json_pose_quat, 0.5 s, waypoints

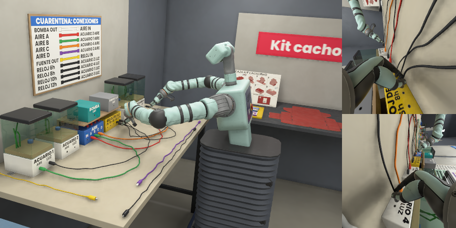R 667 -283 857, 67 0 -74, 0 100 0, 0, tips 13 32 104, 14 47 105, 6 37 54. L 664 140 857, 66 -5 -75, 7 100 0, 0, tips 12 -31 104, 14 -46 105, 6 -38 53. Base. Camera -149 1735 1501, 30 -91 -30, -94 -33 7
{"right": {"position": [0.667, -0.283, 0.857], "rotation": [0.358, 0.000, 0.934, 0.002], "gripper": 0.000, "thumb": [0.013, 0.032, 0.104], "index": [0.014, 0.047, 0.105], "middle": [0.006, 0.037, 0.054]}, "left": {"position": [0.664, 0.140, 0.857], "rotation": [0.356, 0.034, 0.934, -0.014], "gripper": 0.000, "thumb": [0.012, -0.031, 0.104], "index": [0.014, -0.046, 0.105], "middle": [0.006, -0.038, 0.053]}, "base": [0.000, 0.000, 0.000]}

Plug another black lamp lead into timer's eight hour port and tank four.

{"right": {"position": [0.667, -0.283, 0.856], "rotation": [0.359, -0.003, 0.933, 0.003], "thumb": [0.013, 0.036, 0.103], "index": [0.014, 0.044, 0.104], "middle": [0.006, 0.037, 0.056]}, "left": {"position": [0.665, 0.139, 0.856], "rotation": [0.357, 0.033, 0.934, -0.014], "thumb": [0.013, -0.035, 0.103], "index": [0.015, -0.043, 0.104], "middle": [0.006, -0.037, 0.056]}}
